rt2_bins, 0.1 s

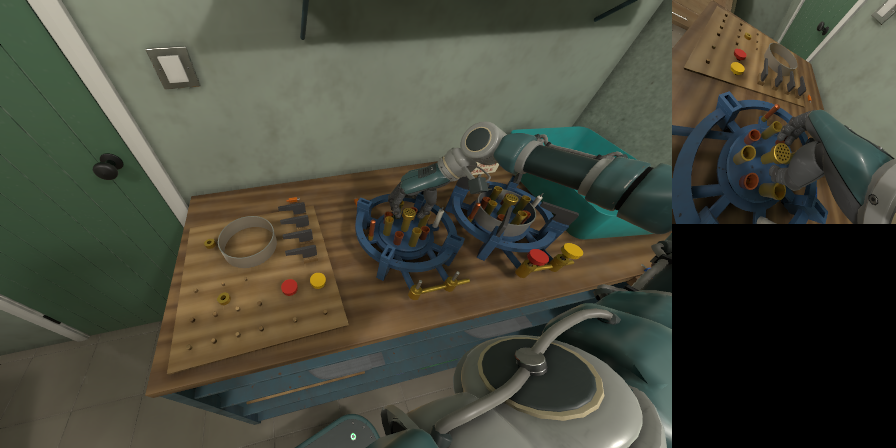R 431 -417 123, -1 0 -100, 64 77 0, 40, tips 15 19 124, 24 74 126, 6 74 126, -10 40 66, -21 39 59. Base. Head -28 48. Camera 121 -43 583, 59 -31 -75, -47 -88 0

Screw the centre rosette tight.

0 128 128 128 128 128 170 148 128 128 128 128 128 128 128 128 128 128 128 128 128 128 128 128 128 128 128 128
